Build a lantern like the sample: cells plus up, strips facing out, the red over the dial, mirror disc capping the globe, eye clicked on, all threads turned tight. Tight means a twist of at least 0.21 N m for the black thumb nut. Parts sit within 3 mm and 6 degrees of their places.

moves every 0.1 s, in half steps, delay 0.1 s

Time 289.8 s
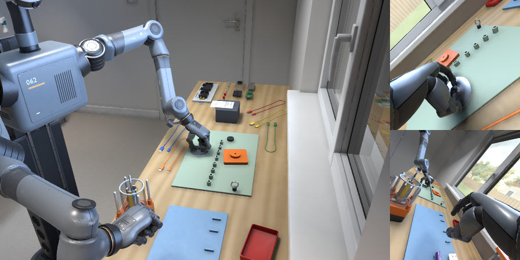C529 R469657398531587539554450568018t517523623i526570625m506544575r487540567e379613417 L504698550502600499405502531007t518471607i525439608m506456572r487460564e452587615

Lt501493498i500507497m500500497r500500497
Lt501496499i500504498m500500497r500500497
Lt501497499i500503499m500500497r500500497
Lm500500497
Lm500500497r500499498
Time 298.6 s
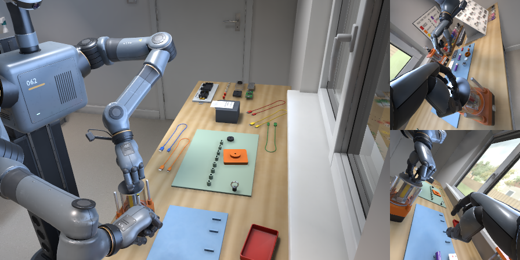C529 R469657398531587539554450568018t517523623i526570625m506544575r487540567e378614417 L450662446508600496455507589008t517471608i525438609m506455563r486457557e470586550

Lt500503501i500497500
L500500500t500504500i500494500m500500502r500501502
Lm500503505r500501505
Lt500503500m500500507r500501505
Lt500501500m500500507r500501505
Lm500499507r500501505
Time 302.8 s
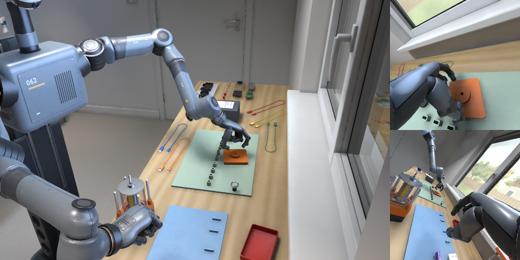C529 R469657398531587539554450568018t517523623i526570625m506544575r487540567e379614417 L540688538505598480407498464033t517488611i527420612m506456575r487460567e464593598

L499504498
L499504498
L501504497
L500506496
L498508496
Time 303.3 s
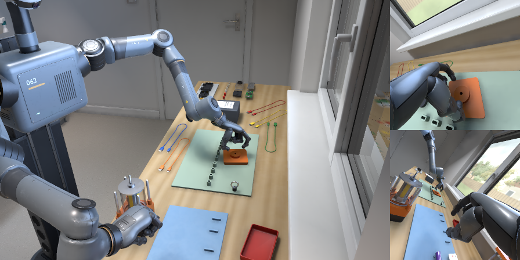C529 R469657398531587539554450568018t517523623i526570625m506544575r487540567e379614417 L540689538505598480407498464033t517488611i527420612m506456575r487460567e464594598

L498508496
L500508496498498501500
L499508494
L500510496
L499510498
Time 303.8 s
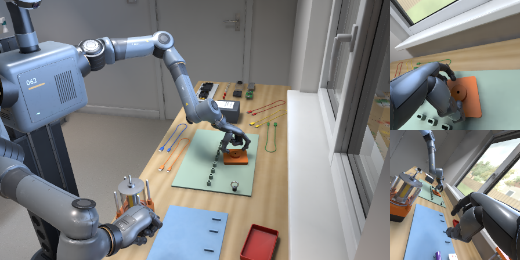C529 R469657398531587539554450568018t517523623i526570625m506544575r487540567e379614417 L540692537505598480407497464033t517488611i527420612m506456575r487460567e465595597

L500510500
L500510500
L500510500
L500510500
L500510500
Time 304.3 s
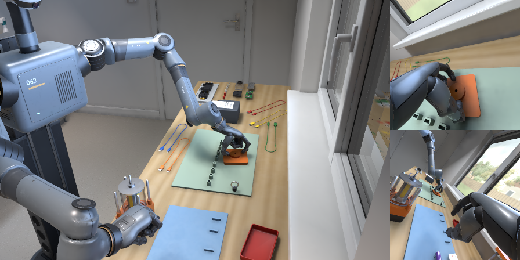C529 R469657398531587539554450568018t517523623i526570625m506544575r487540567e379614417 L540695537505598480407497464033t517488611i527420612m506456575r487460567e465597596

L500508500
L500508500
L497508499
L500500500i500499500
L500500500
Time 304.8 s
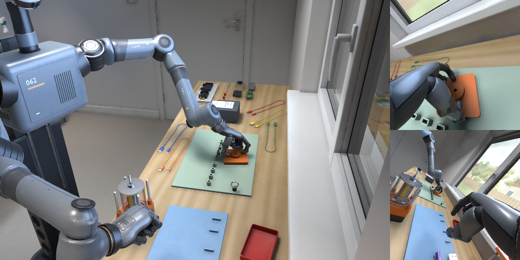C529 R469657398531587539554450568018t517523623i526570625m506544575r487540567e379613417 L540696537506598480407498463033t517488611i527420612m506456575r487460567e465598595

L500500500
hold
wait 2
Lt500497497i500504497
Lt500491497i499509497
Lt500488497i499512498
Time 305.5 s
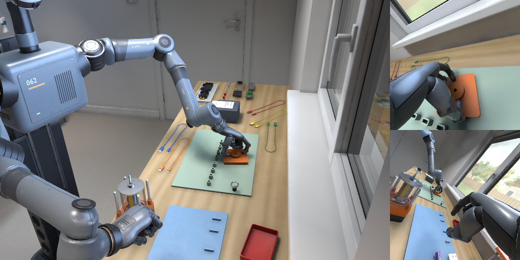C529 R469657398531587539554450568018t517523623i526570625m506544575r487540567e379614417 L540696537505598480407497464031t517486609i527422610m506456575r487460567e465598595

Lt500498499i500501499
Lt500498499i500501499m500500498r500500498
L498500501t501496499i500504498m500500497r500500497
Lt501494498
Lt501493499i500507499m500500497r500500497
L500500500m500500497r500500497
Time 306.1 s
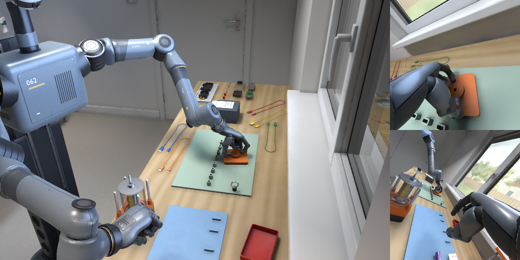C529 R469657398531587539554450568018t517523623i526570625m506544575r487540567e379614417 L540696537505598480407497464021t517480607i526428608m506456572r487460564e465598595

Lt500493499m500500497
Lm500500497r500500497
L500500500m500500497
L500494500i500507498m500500497r500500497
L500482500
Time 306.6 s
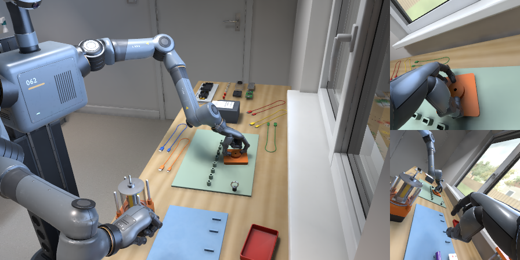C529 R469657398531587539554450568018t517523623i526570625m506544575r487540567e379614417 L540696537505598480407497463021t517479608i526428609m506456568r487460560e465598595

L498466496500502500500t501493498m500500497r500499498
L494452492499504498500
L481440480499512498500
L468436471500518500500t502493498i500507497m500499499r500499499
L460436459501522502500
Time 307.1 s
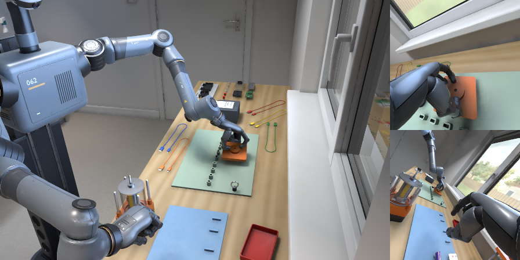C529 R469658398531587539554450568018t517523623i526570625m506544575r487540567e379614417 L538686535505598479405498467020t516479608i526429609m506456564r487459557e464593599

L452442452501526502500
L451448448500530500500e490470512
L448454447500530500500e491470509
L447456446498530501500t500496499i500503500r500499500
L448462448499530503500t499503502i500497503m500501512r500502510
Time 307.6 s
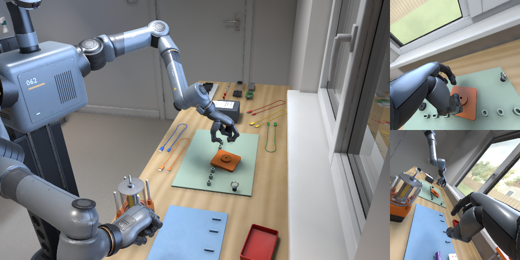C529 R469657398531587539554450568018t517523623i526570625m506544575r487540567e378614417 L526671522500598479400498491011t518473606i526435606m506455563r487458557e461585603

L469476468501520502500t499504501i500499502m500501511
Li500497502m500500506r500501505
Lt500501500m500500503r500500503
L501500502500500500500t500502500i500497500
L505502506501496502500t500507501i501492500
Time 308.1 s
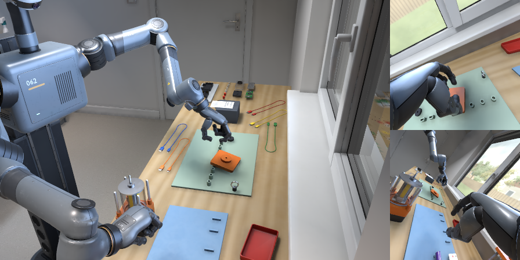C529 R469657398531587539554450568018t517523623i526570625m506544575r487540567e378614417 L519666515496598480400498506014t517475607i526433609m506456573r487460565e460583603

L511508513504490503500t500510503i501487503
L524530522507482505500t500510503
L534558534510474511500t500507502
L540576541509472514500t500504501
L537578540508474512500
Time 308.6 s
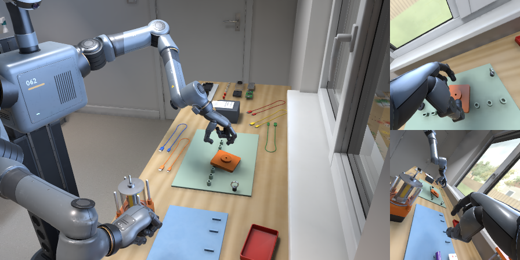C529 R469657398531587539554450568018t517523623i526570625m506544575r487540567e378614417 L523672520494598483401493493031t517486610i527420612m506457575r487460567e462586600

L527564529506480508500
L514542515504488503500
L505520506503494501500e506506488
L502506504e502496495
hold
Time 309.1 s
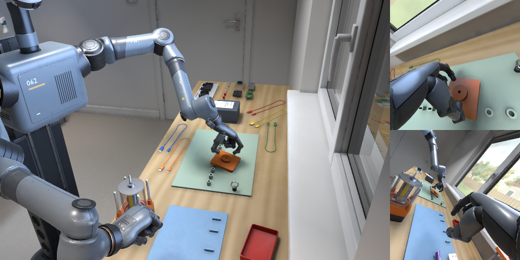C529 R469658398531587539554450568018t517523623i526570625m506544575r487540567e378614417 L529687526489598487404486477033t517488610i527420612m506457575r487460567e466592594

hold
hold
hold
L500502500
L499506498
L499506498
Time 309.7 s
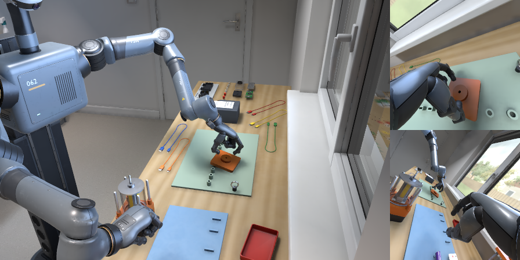C529 R469657398531587539554450568018t517523623i526570625m506544575r487540567e378614417 L529687526489599487404486477033t517488610i527420612m506457575r487460567e466591594

L500506500
L500504500
L500506500
L500508500
L500510500
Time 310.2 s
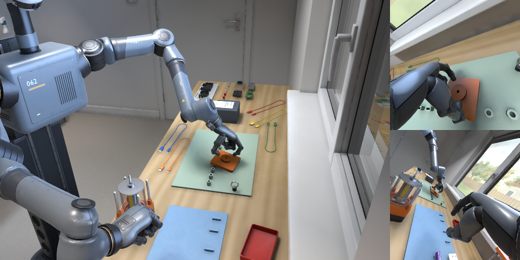C529 R469657398531587539554450568018t517523623i526570625m506544575r487540567e378614417 L529689526489599487404486477033t517488610i527420612m506457575r487460567e466592593

L500510500
L500510500
L500510500
L498510501
L498512501
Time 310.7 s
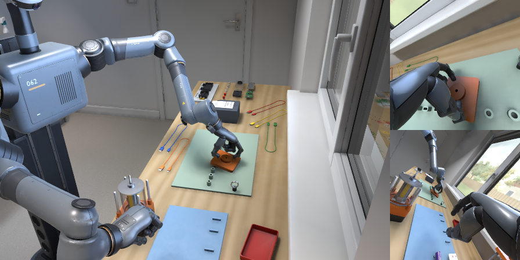C529 R469657398531587539554450568018t517523623i526570625m506544575r487540567e378614417 L529692526489599487404486477033t517488610i527420612m506457575r487460567e467594592

L500512500
L500510500
L500506500
L500500500
hold
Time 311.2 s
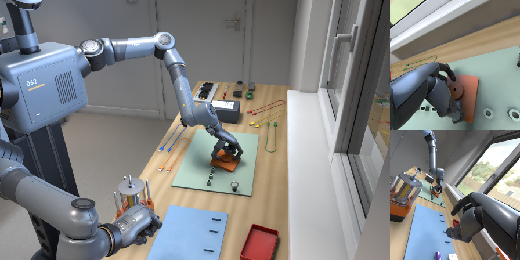C529 R469657398531587539554450568018t517523623i526570625m506544575r487540567e378614417 L529694526489599487404486477033t517488610i527420612m506457575r487460567e467595592

L500500500
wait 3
Lt501497498i500502497
Lt500492497i499508497
Lt500488498i499512498
Lt500499500i500501500
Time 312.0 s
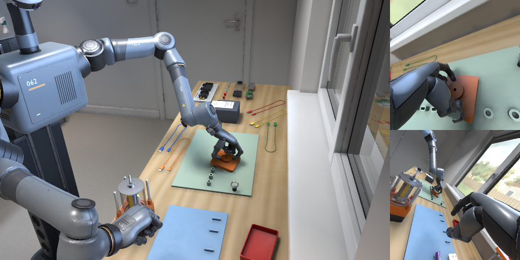C529 R469657398531587539554450568018t517523623i526570625m506544575r487540567e378614417 L529694526489599487404486477029t517485609i527423610m506457575r487460567e467595592

Lt501496498i500504498m500500498r500500498
Lt501493497i500507496m500500497r500500497
Lt501490497i499510496
Lm500500497r500500497
Lt501490498i499509497m500500497r500500497
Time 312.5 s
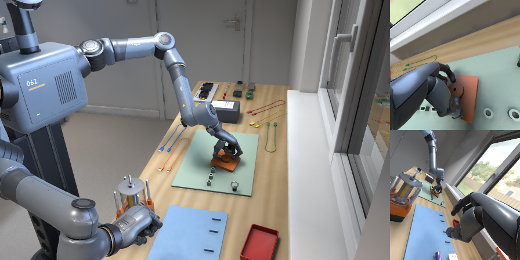C529 R469657398531587539554450568018t517523623i526570625m506544575r487540567e378614417 L529694526489599487404486477021t517480607i526428608m506456572r487460564e467595592

Lm500500497
Lm500500497r500500497
Lm500500497
L500494500
L500488500m500500497r500499497
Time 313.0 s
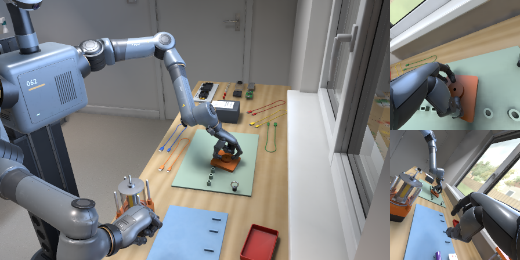C529 R469657398531587539554450568018t517523623i526570625m506544575r487540567e378614417 L529694526489599487404486477021t517479608i526428608m506456567r487460560e467595592

L500480500
L500474500
L499474498m500499498r500499499
L500482500
L501490502
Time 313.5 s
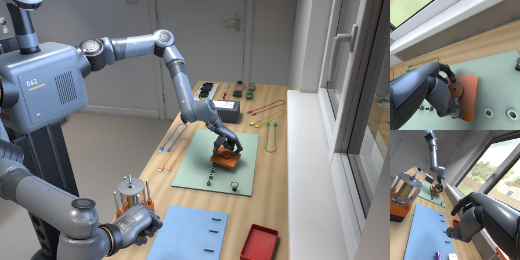C529 R469657398531587539554450568018t517523623i526570625m506544575r487540567e378614417 L529688526489599487404486477021t517479608i526428608m506456564r487458557e466593594

L500496500
hold
hold
hold
L499492498
L499482498
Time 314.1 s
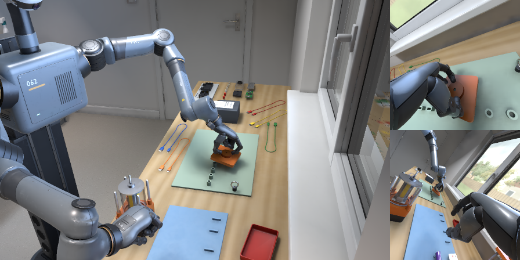C529 R469657398531587539554450568018t517523623i526570625m506544575r487540567e378614417 L529688526489599487404486477021t517479608i526428608m506455563r487458557e466592594

L492468493499504498500
L484458485499508498500
L473450476499512498500
L462446463497518499500
L455446453497522499500
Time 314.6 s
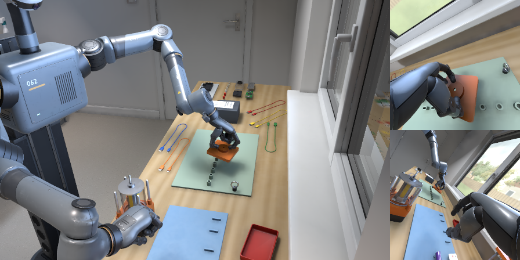C529 R469657398531587539554450568018t517523623i526570625m506544575r487540567e378614417 L525677522490599486402488484021t517479608i526428608m506455563r487458557e465589596

L451450448499524498500e496478502
L447452446499526498500e497478499
L445456447497528499500e498482496
L444460445497528499500e499484494
L443460443497528499500
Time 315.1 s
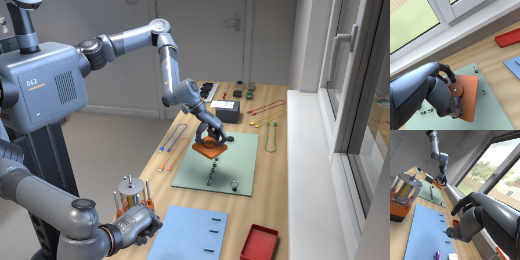C529 R469658398531587539554450568018t517523623i526570625m506544575r487540567e378614417 L511665508489599487401490508021t517479608i526428608m506455563r487458557e463583597

L443462443497528499500
L443464443497528499500
L441466442497528499500
L441468442497528499500
L443468441497528499500
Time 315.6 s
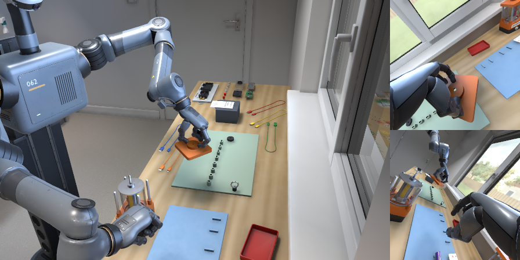C529 R469657398531587539554450568018t517523623i526570625m506544575r487540567e378615416 L495655492487599489406492533021t517479608i526428608m506455563r487458557e464581594

L441470442496528500500e508488471
L443470441496530500500
L442472439497530499500
L440474440496528500500
L440476440496528500500
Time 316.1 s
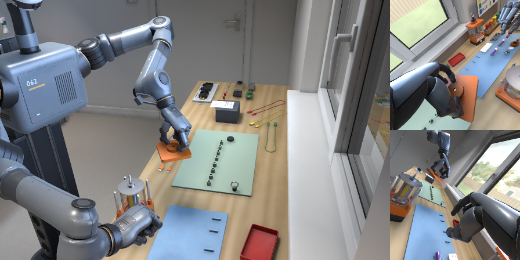C529 R469658398531587539554450568018t517523623i526570625m506544575r487540567e378614417 L478647475485598490420494560021t517479608i526428608m506455563r487458557e467578584

L440478440496530500500e509492458
L440480440496530502500e508490452
L440484440496530502500e507494450
L439486438496530500500e506498448
L440492440496530500500e505502446
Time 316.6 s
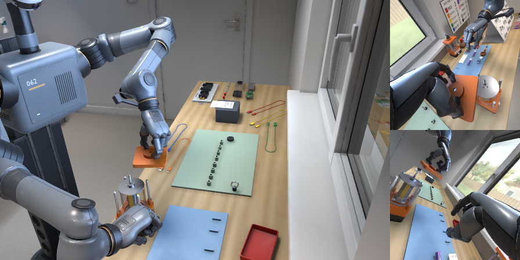C529 R469657398531587539554450568018t517523623i526570625m506544575r487540567e378614417 L463642460482598491437495578021t517479608i526428608m506455563r487458557e469577574

L443498443496528500500e504504449
L453508454498522501500
L466516466498516501500
L480518481498510501500
L492518493
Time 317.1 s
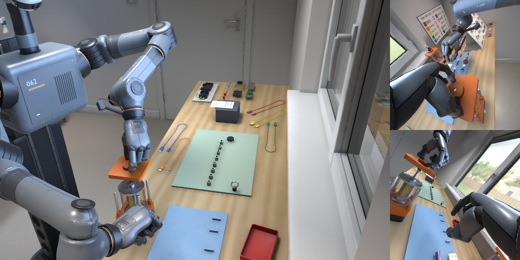C529 R469658398531587539554450568018t517523623i526570625m506544575r487540567e378614417 L451644448480598494455497589021t517479608i526428608m506455563r487458557e470578561

hold
L500502500498500501500
hold
hold
hold
L499500503499500498500
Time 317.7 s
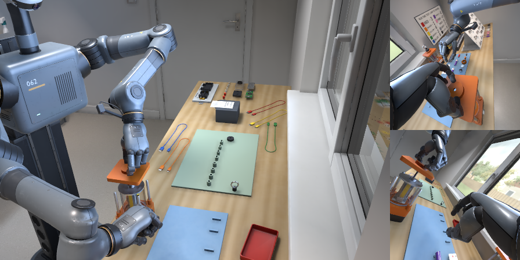C529 R469658398531587539554450568018t517523623i526570625m506544575r487540567e378614417 L450646447480598493456498590021t517479608i526428608m506455563r487458557e470580560

L498500501
L497502499
L497506499
L498510501
L500512500
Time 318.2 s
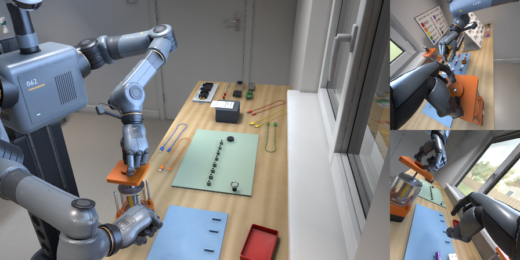C529 R469657398531587539554450568018t517523623i526570625m506544575r487540567e378614417 L450647447481598493456498590021t517479608i526428608m506455563r487458557e471581560

L500510500
L500510500
L498510501
L498512501
L500512500500502500500
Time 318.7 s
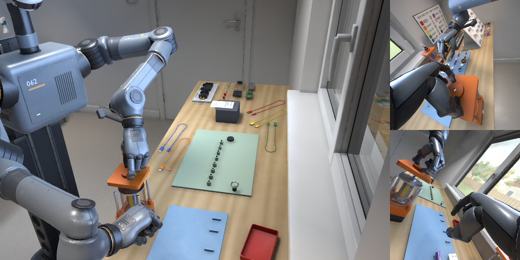C529 R469658398531587539554450568018t517523623i526570625m506544575r487540567e378614417 L450650447481598493456498590021t517479608i526428608m506455563r487458557e471583559

L500510500
L500510500
L501510502
L501512502
L500512500
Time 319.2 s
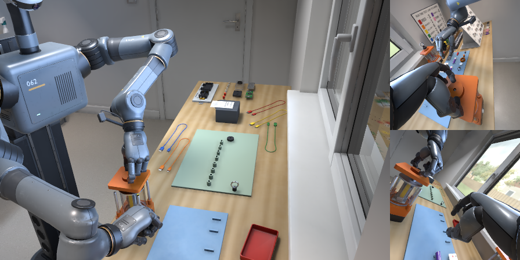C529 R469658398531587539554450568018t517523623i526570625m506544575r487540567e378614417 L450653447481598493457498590021t517479608i526428608m506455563r487458557e471585559

L498512501
L498510501
L498510501
L500510500
L500512500
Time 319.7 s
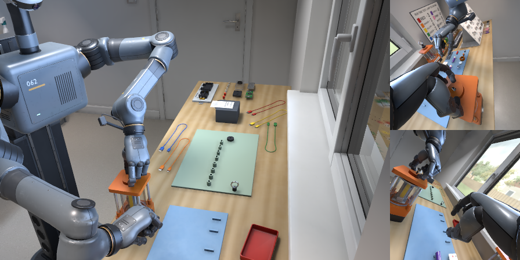C529 R469658398531587539554450568018t517523623i526570625m506544575r487540567e378614417 L450656447481598493457498590021t517479608i526428608m506455563r487458557e471587559

L500512500e499502494
L500510500
L500508500
L499512503
L500512500
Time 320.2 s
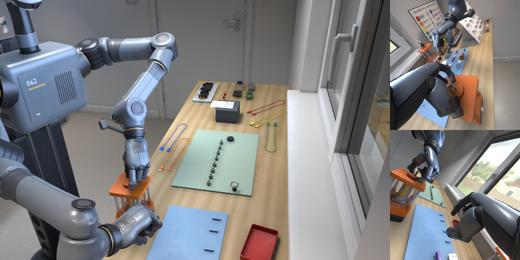C529 R469658398531587539554450568018t517523623i526570625m506544575r487540567e378614417 L450659447481598493457498590021t517479608i526428608m506455563r487458557e471588558

L500508500
L501500502
Lt501490497i499509498r500499500
L500500500
hold
